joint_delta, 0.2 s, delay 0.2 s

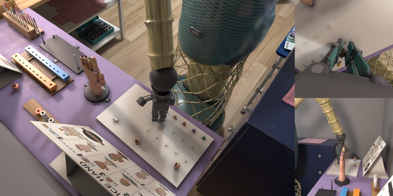R joints 142 -10 35 114 -26 -32 104, 575 116 862, 0 0 -100, -73 -68 0, 18. Torso joints 552. Camera 952 375 1628, -44 -37 -82, -67 74 2

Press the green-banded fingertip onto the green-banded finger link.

R528530514503504463496482 T501
